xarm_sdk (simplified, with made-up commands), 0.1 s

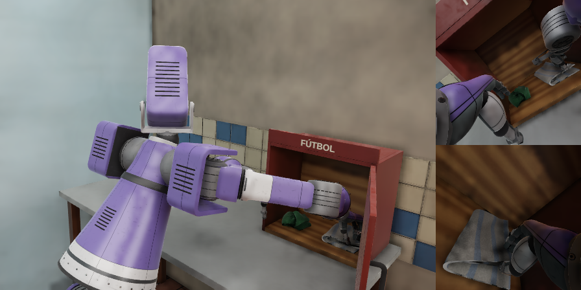R 661 -391 51, 12 -19 -97, 95 -26 17, 30, tips 15 24 124, 24 69 125, 6 69 126, -10 40 66. L 487 -139 152, 32 0 -95, -95 0 -32, 84, tips 15 2 124, 24 -96 126, 6 -96 125, -10 -41 66. Base. Camera -627 -804 695, 74 63 -23, 65 -76 3
right.set_servo_cartesian([660.6, -390.9, 50.9, 169.9, 8.8, 72.9])
right.set_gripper_position(267)
right.move_thumb(15.3, 24.0, 124.3)
right.move_index(23.8, 69.4, 125.5)
right.move_middle(6.4, 68.8, 125.6)
right.move_ring(-10.1, 40.2, 66.0)
left.set_servo_cartesian([486.6, -139.0, 151.6, -161.1, -0.3, -90.1])
left.set_gripper_position(739)
left.move_thumb(15.0, 2.4, 124.3)
left.move_index(23.6, -96.1, 125.8)
left.move_middle(6.0, -96.1, 125.3)
left.move_ring(-10.2, -40.6, 65.6)
base.move(0.0, 0.0, 0.0)

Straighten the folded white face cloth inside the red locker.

right.set_servo_cartesian([661.3, -391.6, 42.6, 169.8, 8.8, 72.9])
right.set_gripper_position(201)
right.move_thumb(15.3, 27.6, 124.3)
right.move_index(23.8, 64.5, 125.5)
right.move_middle(6.3, 62.8, 125.6)
right.move_ring(-10.1, 40.2, 66.7)
left.set_servo_cartesian([486.5, -139.1, 151.7, -161.1, -0.3, -90.1])
left.set_gripper_position(740)
left.move_thumb(15.1, 2.3, 124.3)
left.move_middle(6.0, -96.1, 124.6)
left.move_ring(-10.2, -40.6, 65.3)
base.move(-0.1, 0.2, 0.0)
